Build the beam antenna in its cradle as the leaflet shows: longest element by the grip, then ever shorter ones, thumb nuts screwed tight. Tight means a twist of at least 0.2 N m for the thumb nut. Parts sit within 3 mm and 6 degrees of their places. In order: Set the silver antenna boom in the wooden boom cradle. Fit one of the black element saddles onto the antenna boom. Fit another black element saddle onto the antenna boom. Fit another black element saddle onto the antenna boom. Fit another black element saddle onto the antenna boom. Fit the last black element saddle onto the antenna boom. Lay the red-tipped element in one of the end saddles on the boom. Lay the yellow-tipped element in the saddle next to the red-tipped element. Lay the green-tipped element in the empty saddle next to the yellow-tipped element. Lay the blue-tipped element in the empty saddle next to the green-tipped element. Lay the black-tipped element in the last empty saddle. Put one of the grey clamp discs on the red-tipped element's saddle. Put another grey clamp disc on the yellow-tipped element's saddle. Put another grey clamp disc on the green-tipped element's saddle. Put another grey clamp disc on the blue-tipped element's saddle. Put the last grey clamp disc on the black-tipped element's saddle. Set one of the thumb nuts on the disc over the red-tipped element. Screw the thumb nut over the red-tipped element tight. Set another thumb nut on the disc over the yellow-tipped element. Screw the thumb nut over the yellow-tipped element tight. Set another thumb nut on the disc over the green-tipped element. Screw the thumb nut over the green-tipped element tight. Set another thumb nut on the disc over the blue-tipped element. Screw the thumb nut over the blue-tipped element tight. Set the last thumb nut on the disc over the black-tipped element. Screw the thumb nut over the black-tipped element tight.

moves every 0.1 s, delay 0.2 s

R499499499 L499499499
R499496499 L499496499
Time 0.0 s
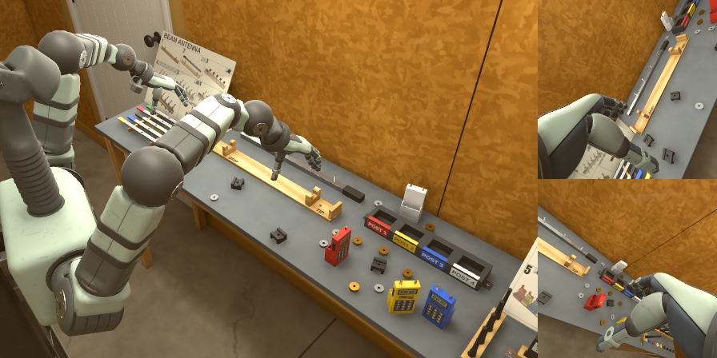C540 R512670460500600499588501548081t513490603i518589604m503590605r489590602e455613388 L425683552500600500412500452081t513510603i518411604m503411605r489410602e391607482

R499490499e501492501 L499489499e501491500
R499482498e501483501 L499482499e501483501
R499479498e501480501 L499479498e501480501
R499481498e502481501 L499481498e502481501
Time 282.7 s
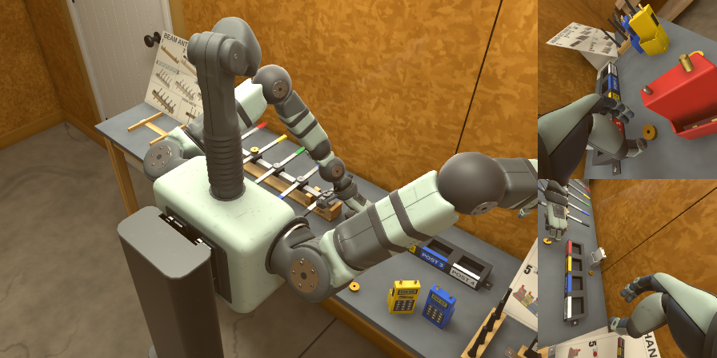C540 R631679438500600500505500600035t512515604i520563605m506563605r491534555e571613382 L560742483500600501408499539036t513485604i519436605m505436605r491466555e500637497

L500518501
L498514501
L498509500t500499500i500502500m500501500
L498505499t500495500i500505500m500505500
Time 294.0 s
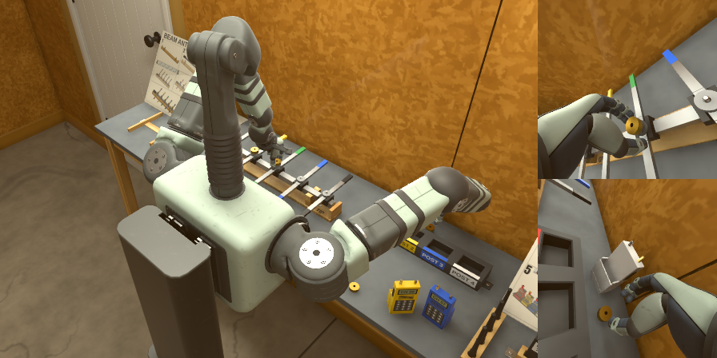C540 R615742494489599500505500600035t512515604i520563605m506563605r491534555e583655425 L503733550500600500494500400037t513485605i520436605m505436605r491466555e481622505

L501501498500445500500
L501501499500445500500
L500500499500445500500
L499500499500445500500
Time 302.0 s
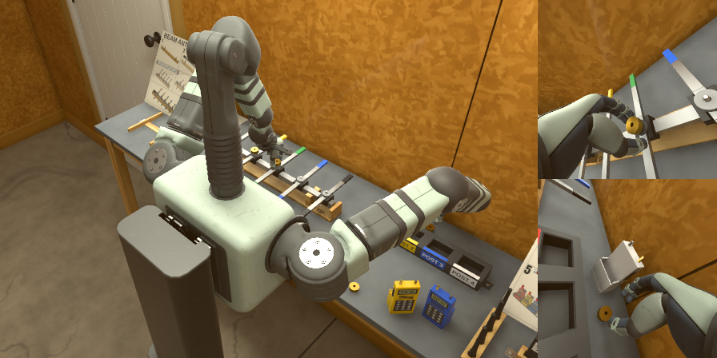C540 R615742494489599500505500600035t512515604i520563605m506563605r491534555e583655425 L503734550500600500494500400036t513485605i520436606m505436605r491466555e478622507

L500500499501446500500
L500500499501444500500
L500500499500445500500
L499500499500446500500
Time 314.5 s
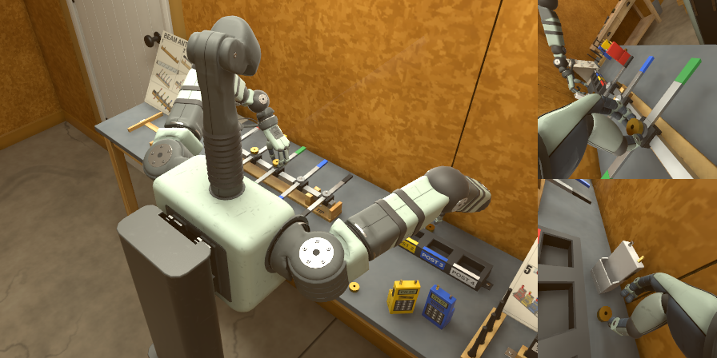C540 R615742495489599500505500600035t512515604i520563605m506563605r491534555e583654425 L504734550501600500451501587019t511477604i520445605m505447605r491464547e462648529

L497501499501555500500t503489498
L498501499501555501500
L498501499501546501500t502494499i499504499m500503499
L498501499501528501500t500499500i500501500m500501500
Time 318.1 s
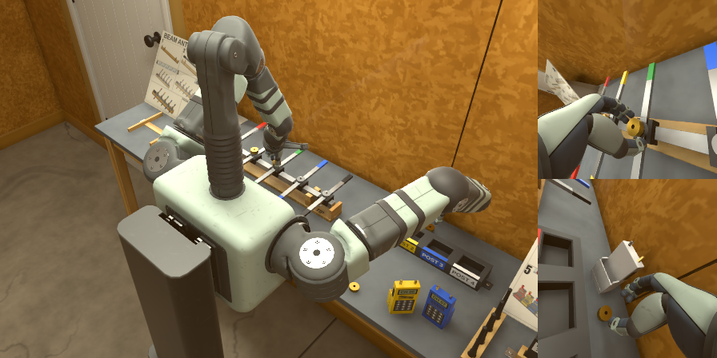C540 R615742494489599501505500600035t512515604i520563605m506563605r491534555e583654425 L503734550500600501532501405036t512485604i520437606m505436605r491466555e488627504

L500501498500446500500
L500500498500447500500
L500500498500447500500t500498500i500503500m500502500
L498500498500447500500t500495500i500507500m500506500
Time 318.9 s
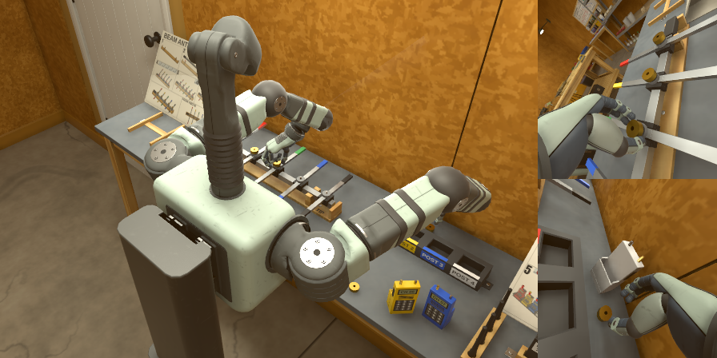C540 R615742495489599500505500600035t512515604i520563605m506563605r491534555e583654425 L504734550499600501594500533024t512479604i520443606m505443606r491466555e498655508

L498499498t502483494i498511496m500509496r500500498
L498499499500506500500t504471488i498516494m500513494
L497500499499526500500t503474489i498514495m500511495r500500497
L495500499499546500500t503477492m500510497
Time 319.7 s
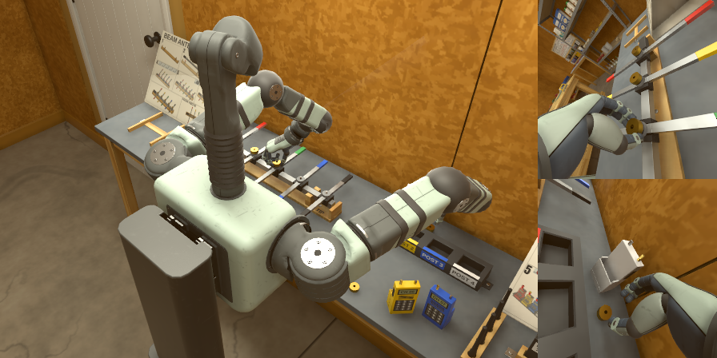C540 R615742494489599501505500600035t512515604i520563605m506563605r491534555e583654425 L503734550500600500594500467018t513477604i520445605m505447605r491466552e492638507

L498500501500556500500t501480493r500499498
L498500501500556499500t501481494m499506498r500499498
L498500500499554499500t501482494i499511497r500499498
L498500500499552500500t500482494r500499498
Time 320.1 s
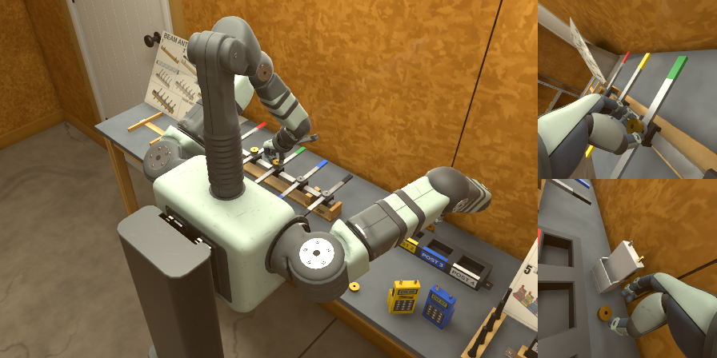C540 R615742494489599501505500600035t512515604i520563605m506563605r491534555e583654425 L503734550500600500537500407018t513476604i520445605m505447605r491465549e485626506

L498500499500549500500m500506498
L499500499500546500500r500499499
L499501499499545500500
L499501499499546499500
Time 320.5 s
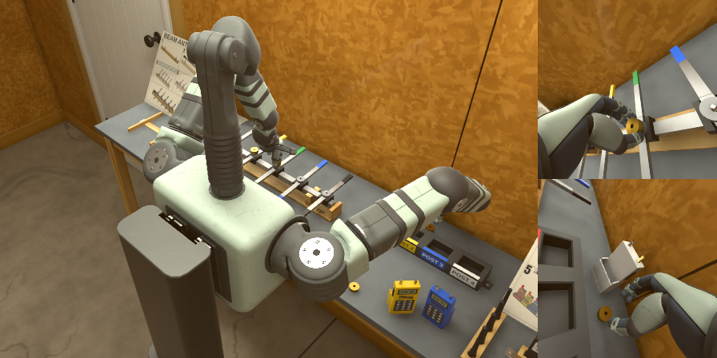C540 R615742495489599500505500600035t512515604i520563605m506563605r491534555e583655425 L503734550500600500461500408018t513476604i521444606m505446605r491464547e468621513

L499501499499548499500
L499501499499551500500
L500500499500554500500
L500500499500556500500
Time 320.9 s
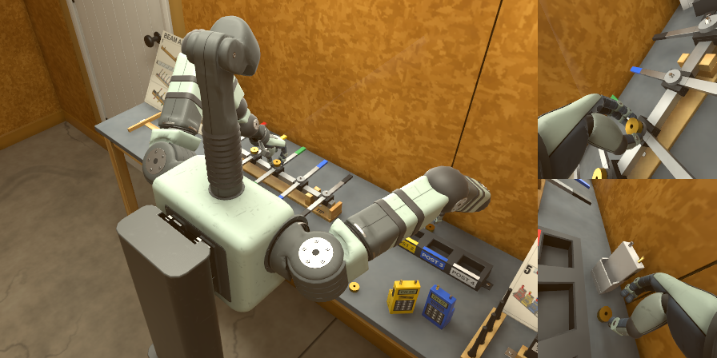C540 R614742495489599500505500600035t512515604i520563605m506563605r491534555e583654425 L503734551500600500410500455018t511476604i521445606m505446605r491464547e453626521

L499500498499556500500
L499500498499555500500
L499500498500555500500t503483494
L499500497500556500500
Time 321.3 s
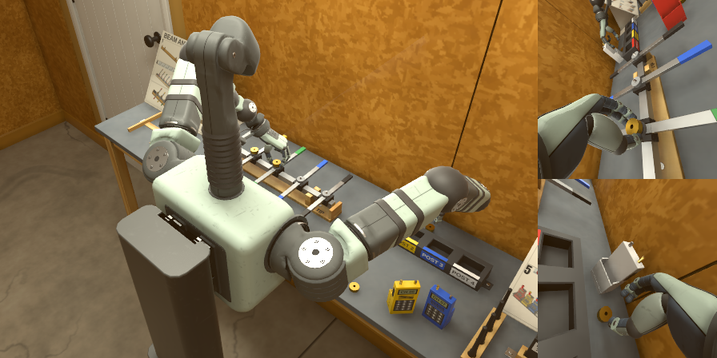C540 R615742495489599500505500600035t512515604i520563605m506563605r491534555e583654425 L503734551500600500412500547018t511476604i521445606m505446605r491464547e456636527

L499500497500556500500
L498500497500555500500
L498500497500555501500
L497500498500555501500t499482494i498513496e525530496
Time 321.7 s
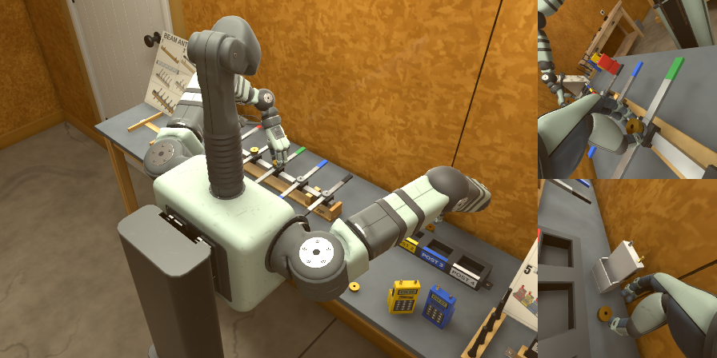C540 R615742495489599500505500600035t512515604i520563605m506563605r491534555e583654425 L504734550501600500479500598018t515476604i520445606m505448605r491464547e465652529

L497500498500550500500t498487496i499509497m500503498
L497500498500534501500t498497499i500503499m500501499
L496500499500517501500t498501500i500501500m500499500
Li499500500m501498501
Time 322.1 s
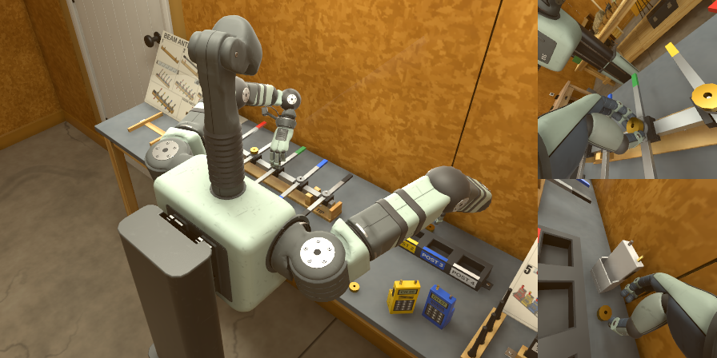C540 R615742494489599501505500600035t512515604i520563605m506563605r491534555e583654425 L504734550500600500547500588018t518476604i520443606m504449604r491464547e475660527

Lt497501500i500499500m501498501
Lm501498500
L498500499501500500500t499502500i500497500m500497500
L499499498t499506500i500493500m500491500r500501503
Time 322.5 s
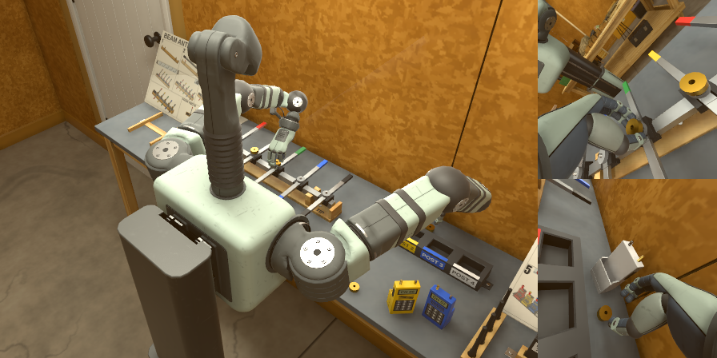C540 R615742494489599501505500600035t512515604i520563605m506563605r491534555e583654425 L503735550500600499552501586023t515479604i520443606m505446605r491464547e476661526

Lt498508500m500489500r500502505
Lt498505500m500493500r500502506
L500499498500499500500t499501500i500499499m501498500r500501505
L501499498500497500500
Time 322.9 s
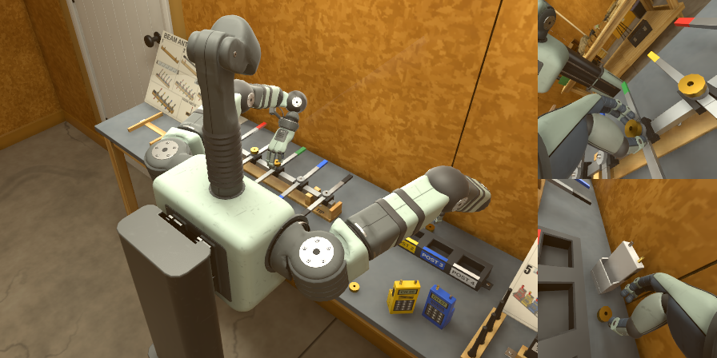C540 R615742495489599500505500600035t512515604i520563605m506563605r491534555e583654425 L503735550500600500552500586037t514485604i520436606m505436605r491465550e476660526

L501499498500482500500r500500502
L500499498500461500500m500501500
L498499499500450500500
L498499499500448500500r500500501
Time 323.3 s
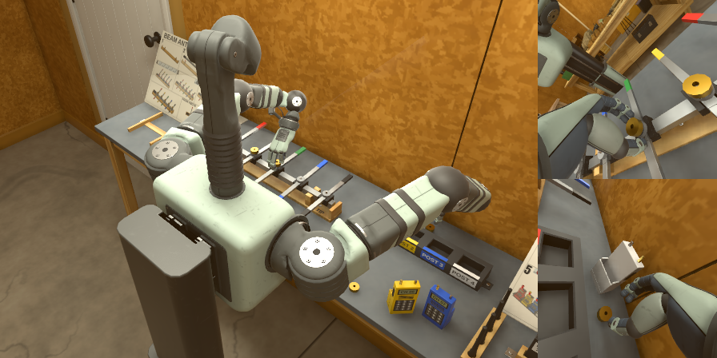C540 R615742494489599500505500600035t512515604i520563605m506563605r491534555e583654425 L504735550500600500533500594037t513485604i520436605m506436605r491466555e471658528

L499499498501447500500
L499499498501447500500
L499498499500447500500
L500498499500447500500
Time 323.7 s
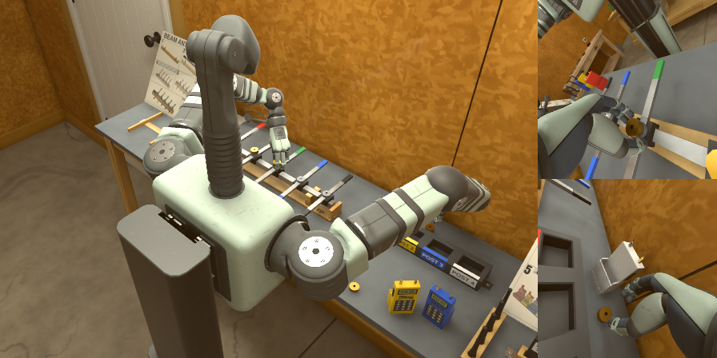C540 R614742495489599500505500600035t512515604i520563605m506563605r491534555e583654425 L504735550499600500446500584036t513485604i520436605m505437605r491466556e462645529

L499499499501447500500
L499500499501448500500e483475491
L499499499501448500500
L500499499501448500500
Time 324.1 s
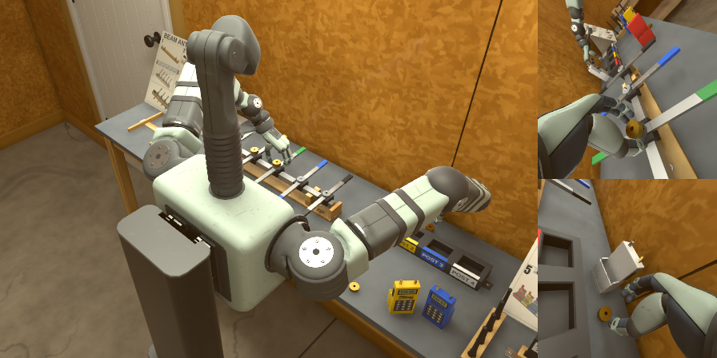C540 R615742495489599500505500600035t512515604i520563605m506563605r491534555e583654425 L503735550499600499404499527036t513485604i520436605m505437605r491466556e454632525

L500499499501448500500
L500499499501447500500
L500499499501450500500
L500498499501454500500
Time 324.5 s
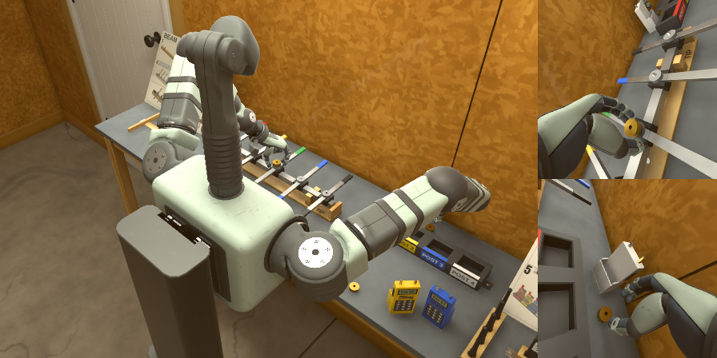C540 R614742495489599500505500600035t512515604i520563605m506563605r491534555e583655425 L503735550500600499419499441036t513485604i520436605m505437605r491466556e457624519

L500499499501455500500t500497500i500502500m500503500
L500499499500455501500t500494500i500506500m500506500
L501499499500457501500t500491500i500509500m500509500
L500500499501473500500t499491500i500510500m500505500
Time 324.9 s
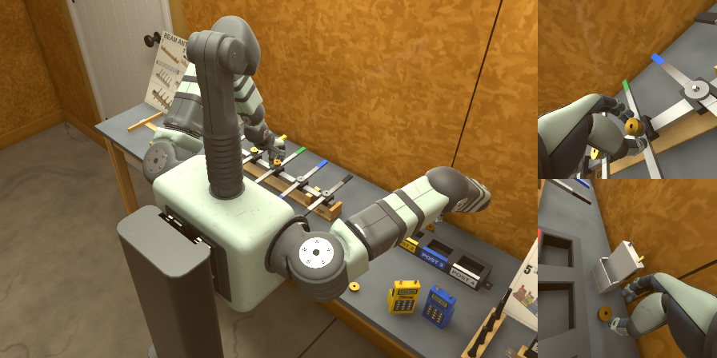C540 R615742494489599500505500600035t512515604i520563605m506563605r491534555e583655425 L503734550500600499477499403032t513483604i520438605m505439605r491466556e475622510

Lt499497500i500504500m500505500
L499500499t500501500i499501500m500501500
L499500499t502488496i498506498m500507497r500500499
L499500499500503500500t503475491i498512496m499512495r500500497
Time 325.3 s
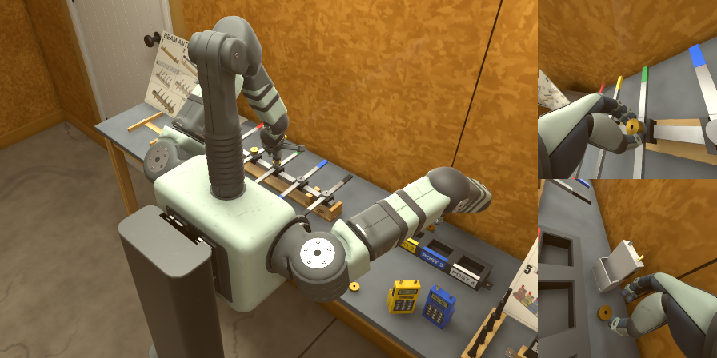C540 R615742495489599500505500600035t512515604i520563605m506563605r491534555e583654425 L503734550500600500500500400022t512478605i520443606m505444606r491466556e480623507

L499501500499517501500t504469486i498517494m499515493
L499501501499533501500t504471487
L499501501499540500500t503471487i498517494m500514494r500500498
L499501500500538499500t500471487i498518494m500512495r500500498
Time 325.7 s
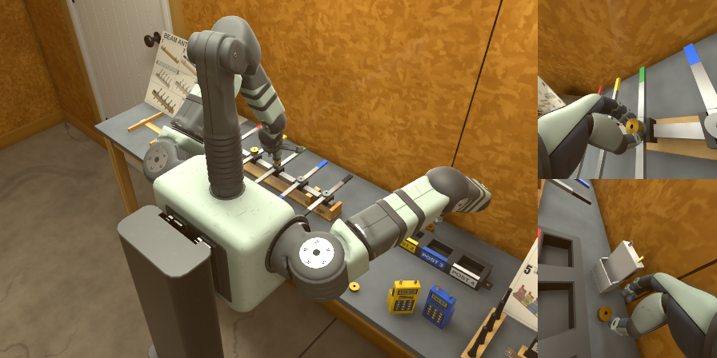C540 R615742494489599501505500600035t512515604i520563605m506563605r491534555e583654425 L503734550499600500474499403017t516475604i520444605m505447604r491466553e474622510

L501501500500524499500t496471487m500510496r500500498
L501500499500509500500
L501500499500502500500t491472487r500499498
hold
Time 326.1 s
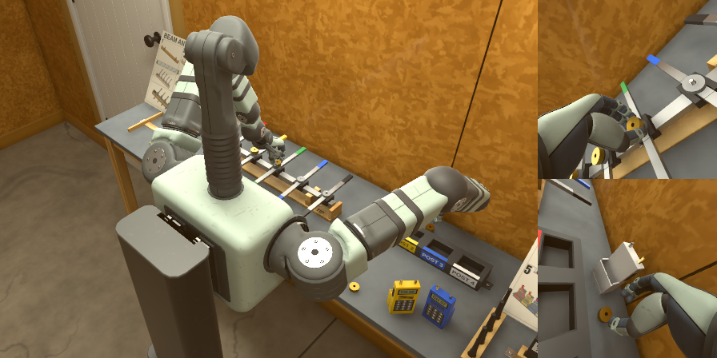C540 R614741495489599500505500600035t512515604i520563605m506563605r491534555e583655425 L503734551500600500442500419015t522474603i521444605m504450604r491466551e464622515

L501500499500501500500t490473487m501508496r500499498
L500500499500510500500
L500501499499520500500t489473487r500499498
L500501500499525500500
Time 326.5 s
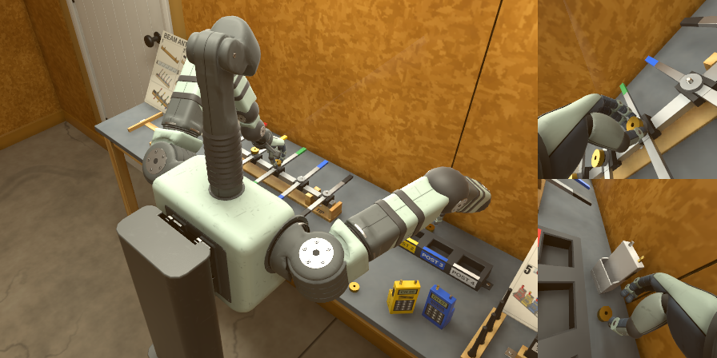C540 R615742494489599501505500600035t512515604i520563605m506563605r491534555e583655425 L503734551500600500437500422015t522474603i521443605m504450604r491465549e462622516

L501500500500525500500t487473487
L501500499500517500500
Lt486472487m501507497
hold
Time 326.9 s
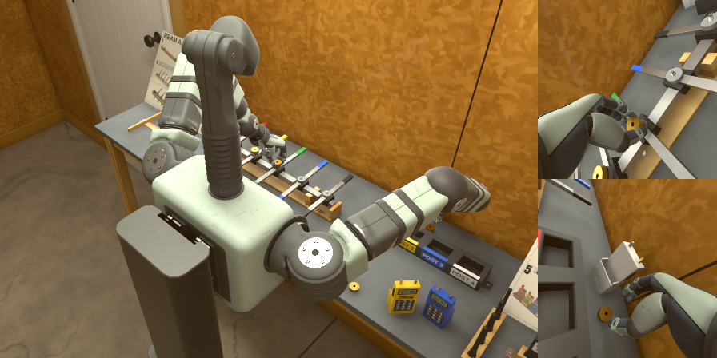C540 R614742495489599500505500600035t512515604i520563605m506563605r491534555e583655425 L503735551500600500417500444015t521474603i521443606m504450604r491464547e456624520

Lt485472486i497519493
L500500498500500500500t488476490i498515495m500506498
L501500498500491500500t495491497i499506498m500502499
L501500498500481501500t501500500i499500500m500500499
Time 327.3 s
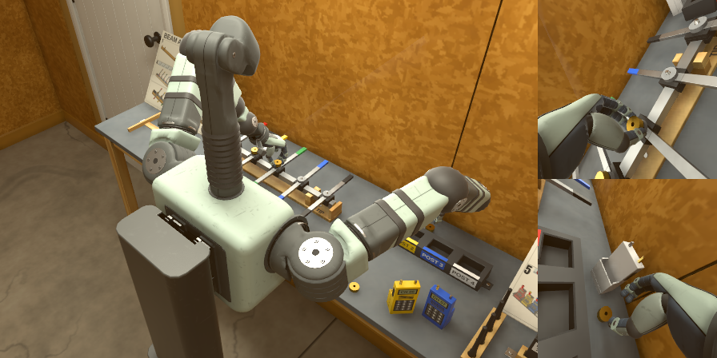C540 R614742495489599500505500600035t512515604i520563605m506563605r491534555e583655425 L503734551500600500416500446016t520474604i521443606m504450604r491464547e455624520

L501500498500481501500t502500500i499499500
L501500498500484500500t502500500i500499500m500499500
L500500498500486500500i500499500
L499500498500487500500t501501499i500497500m500497500
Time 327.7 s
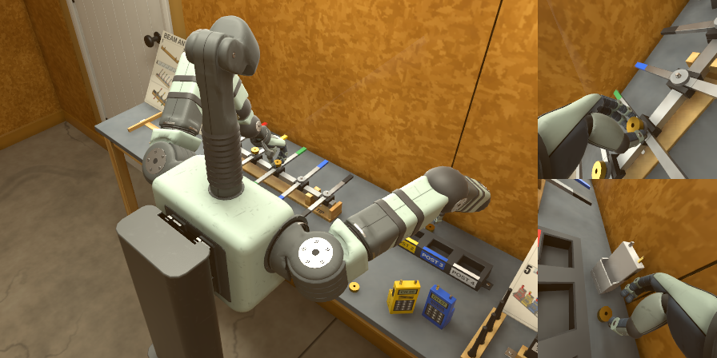C540 R615742495489599500505500600035t512515604i520563605m506563605r491534555e583655425 L503735551500600499433499426020t520478604i521442606m504449604r491464547e461622517

L499500498501492500500t499505500i500494500m501492501r500501502
Lt495509500i499493500m501488501r500501504
Lt494507501i499496500m502489501r500501504
L499499500t494503501i499500500m501495501r500501505
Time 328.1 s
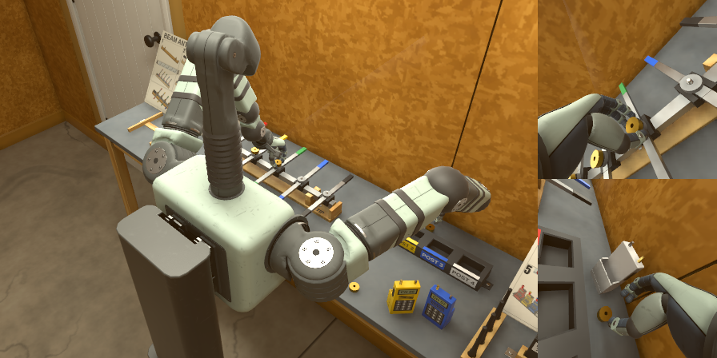C540 R615742494489599500505500600035t512515604i520563605m506563605r491534555e583654425 L503735550500600500442500418027t520480604i521438606m504443604r491465548e465622515

Lt496501500r500501504
Lm500501500r500501504
hold
hold
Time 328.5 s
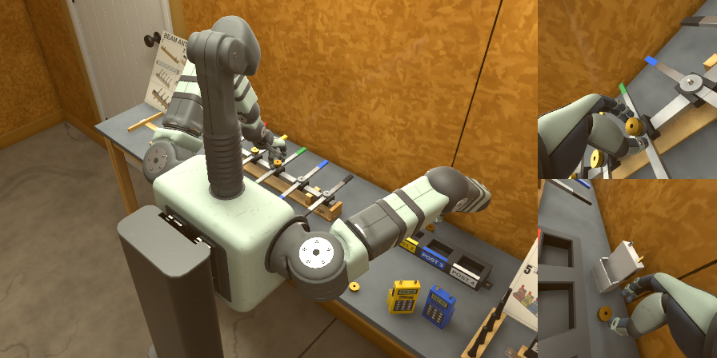C540 R615742495489599500505500600035t512515604i520563605m506563605r491534555e583654425 L503735550500600500442500418037t513485605i520436606m505436605r491466554e465622515

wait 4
L500499499
hold
hold
hold
R499511500
R499521501500501499500 L499497500
R499523500 L500488500
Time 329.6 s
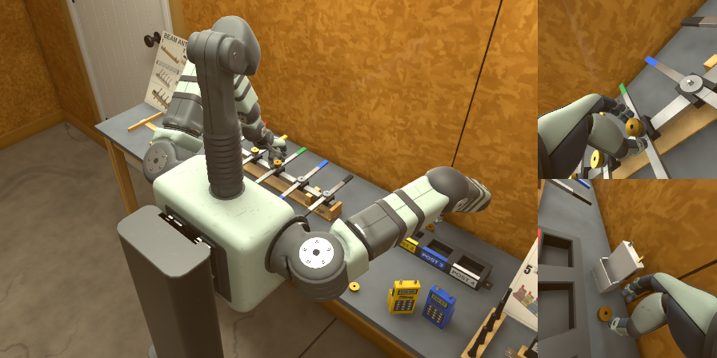C540 R615744495489599500505500600035t512515604i520563605m506563605r491534555e583656425 L503735550500600500442500418037t513486604i520436606m505436605r491466556e465622515

R499519499 L500478500499501500500
R498515499 L502470501499506500500
R498510499t500501500i500499500 L505465503500511500500
R499505499t500504500i500495500m500496500 L506467505500509500500
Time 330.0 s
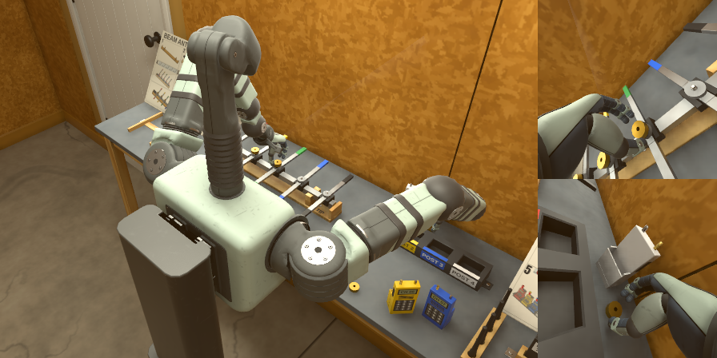C540 R615752495490599500506500600035t512515604i520563605m506563605r491534555e583664427 L504728551500600499441499419037t513486604i520436606m505436605r491466556e461616512

R499502499 L505474504500505500500
Ri500496500 L504486502
Rt500503500i500496500m500496500
Rt500503500i500496500
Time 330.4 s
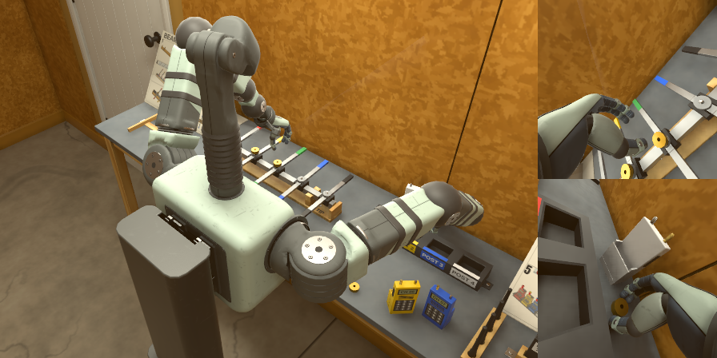C540 R614755495490599500506500600028t512519604i520559605m506560605r491534555e583666427 L506715553500600500432500427037t513486604i520436606m505436605r491466556e456611507

Rm500496500 L499499499
Rt500499500i500500501m500500501
Rt501509498i499496499m499497499r500500499
R499499499t501514497i499493498m499495498r500500497
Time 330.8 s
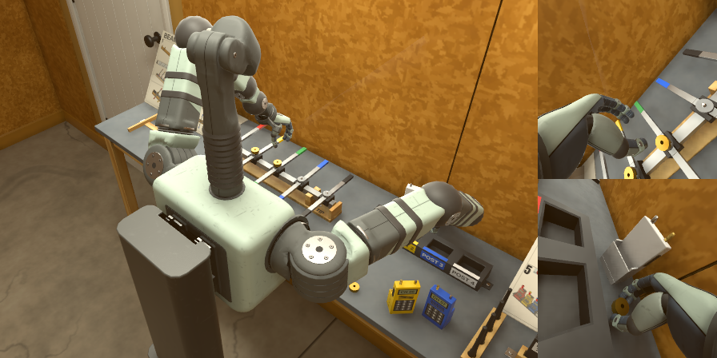C540 R615755495490599500506500600023t512520604i520556605m506556605r491534555e583666427 L507715553500600500432499427037t513486604i520436606m505436605r491466556e456611507

Rt501514497i499492498m500494498
R499494499t501515496i499491497m500493498
R499484498t501515495m500492497r500500498
R499473496t501515496i499491497r500500498
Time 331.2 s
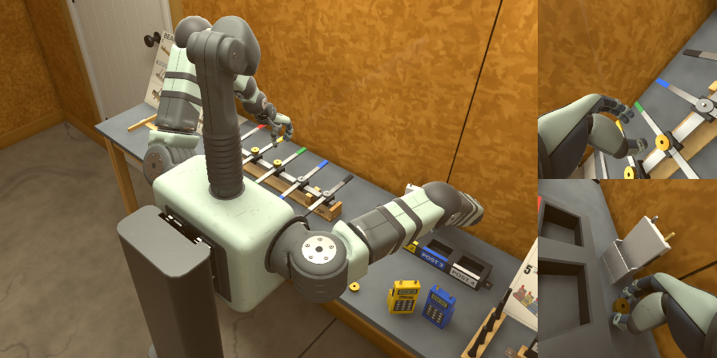C540 R615755495490599500506500600020t513523604i520555605m505555605r491534553e583665427 L507715553500600500432499427037t513486604i520436606m505436605r491466556e456611507

R499464492t501513497i499492498m500493498r500500498
R500458489t501512497i499493498m500494498r500500498
R500456487t501512497i499494499m500495499r500500498
R500456484500497500500t501510498i499495499r500501498
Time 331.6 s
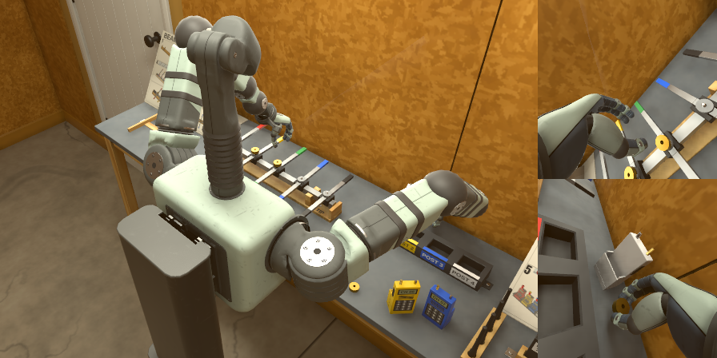C540 R615742493490600501506500600019t512522604i520554605m505555605r491534551e582651424 L507715553500600500432499427037t513486604i520436606m505436605r491466556e456611507

R498457479500492500500t501509498m500496499r500501498
R493467472500484500500
R489481465499475500500r500501499
R487492461499469500500t501509498r500501499
